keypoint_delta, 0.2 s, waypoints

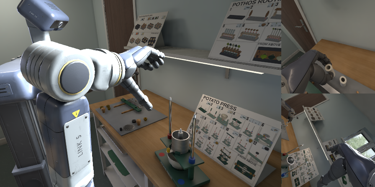R 15 135 402, 57 71 41, 13 -58 81, 96, tips 15 -12 123, 21 106 124, 4 106 125, -13 107 122, -28 104 102. L -49 545 1440, 40 92 -5, -12 0 -99, 18, tips 15 -29 124, 23 -63 125, 6 -63 126, -10 -42 57, -22 -41 51. Base. Camera 675, -2 37 93, 100 6 0

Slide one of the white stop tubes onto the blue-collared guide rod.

R500501499500499500500500500 L519431441504498512500498484t500492498i500504499m500504498r501501500l501501501 B499500500
